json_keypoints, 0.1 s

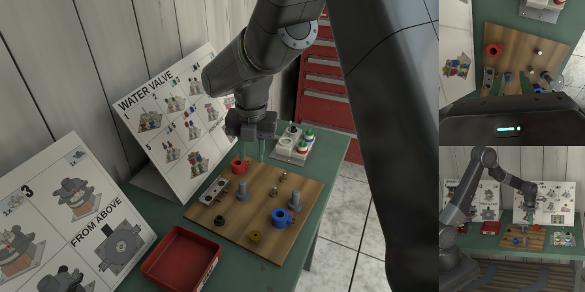R 632 -81 109, 1 0 -100, -65 -76 0, 33. Camera 137 208 596, 73 -30 -62, -44 -90 -7
{"arm": {"points": [631.8, -81.0, 229.3, 649.5, -61.5, 109.3, 615.4, -101.5, 109.3]}}

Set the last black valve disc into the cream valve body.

{"arm": {"points": [603.7, -27.5, 221.1, 621.1, -7.5, 101.2, 587.0, -47.5, 101.1]}}
